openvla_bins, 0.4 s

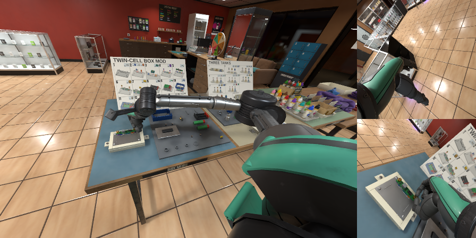R -187 45 526, -10 77 62, -62 -54 57, 0, tips 16 36 106, 19 55 108, 7 44 72, -10 41 65, -21 41 59. L -550 44 27, -9 80 59, 95 25 -20, 96, tips 15 12 123, 21 -106 124, 4 -106 125, -13 -107 122, -28 -104 102. Base. Head -40 30. Camera 398, 9 -80 -59

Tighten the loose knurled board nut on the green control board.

128 128 128 128 128 128 11 127 122 130 128 136 130 128 128 128 128 128 128 128 128 128 128 128 128 128 128 128 255 128 128 128 128 128 128 128 128 128 128 128 128 128 128 128 128 128 128 128 128
